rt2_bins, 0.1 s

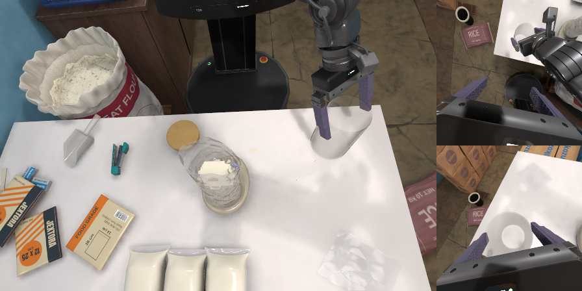R 586 289 143, 38 27 -88, 57 -82 0, 110. L 401 321 367, 0 0 -100, 0 -100 0, 110. Camera 886 70 689, -40 -13 -91, -2 99 -13

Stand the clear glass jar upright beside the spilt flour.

0 128 128 128 128 128 128 56 128 128 128 128 128 128 0
